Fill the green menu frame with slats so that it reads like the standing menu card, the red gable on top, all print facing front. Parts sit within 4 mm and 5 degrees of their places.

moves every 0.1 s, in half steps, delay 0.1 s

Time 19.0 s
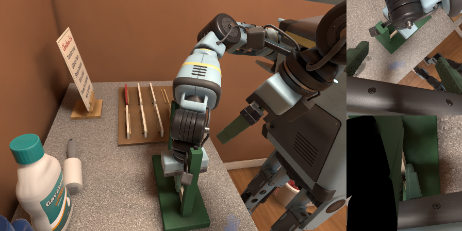C534 R517625345501600500402501480007e538537411 L537557332465588532568500573110e614506263

hold
hold
R498494501
R500478500e498492508
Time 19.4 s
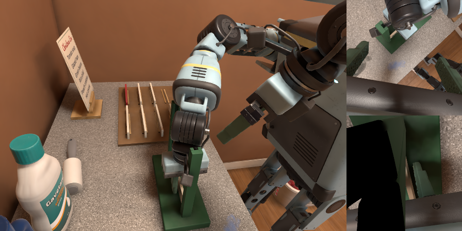C534 R518626345502600500402502480030e538537411 L537557332465588532568500573110e614506263

R500456500e495484516
R498428501e499466519
R499404498e507450517
R499392498
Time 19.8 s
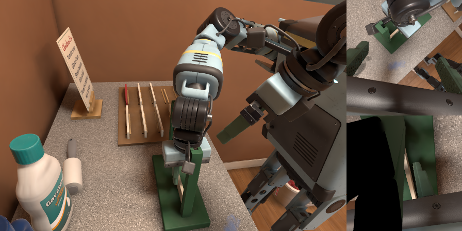C534 R517614345502600500402502480030e538533414 L537557332465588532568500573110e614506263

R501392502500500500500
R499394510
R496398521
R492408543e511442540
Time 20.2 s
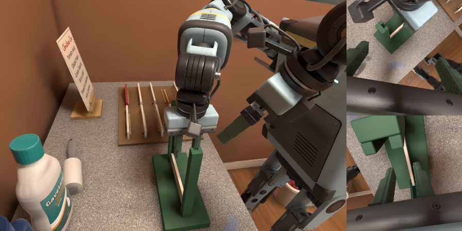C534 R517588347501600500402501480030e541518419 L537557332465588532568500573110e614506263

R489418566
R487426579
R484436587
R484456594
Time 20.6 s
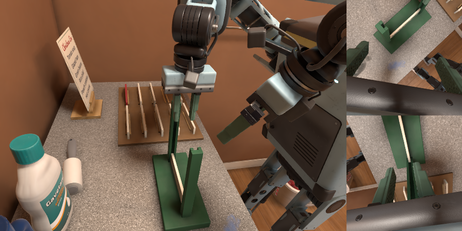C534 R514571363501600500402501480030e541507435 L537557332465588533568500573110e614506263

R483476601
R479502601
R472524598
R466550586
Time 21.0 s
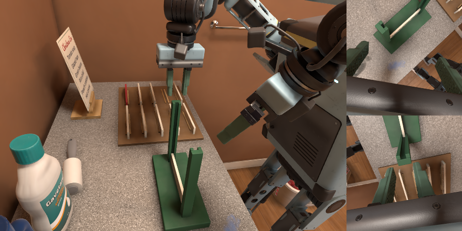C534 R508570385501600500402501480030e541505454 L537557332465588533568500573110e614506263

R460568573
R458576565
R457578563
R457580563
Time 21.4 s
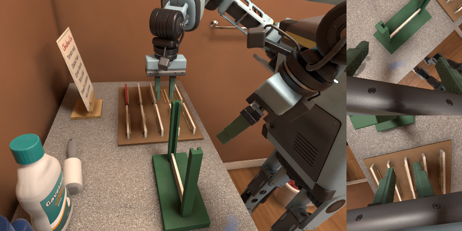C534 R499586399501600500402501480030e537513464 L537557332465588532568500573110e614506263

R459580562
R458578560501500502500
R456578561e486556533
R456578561e487568537
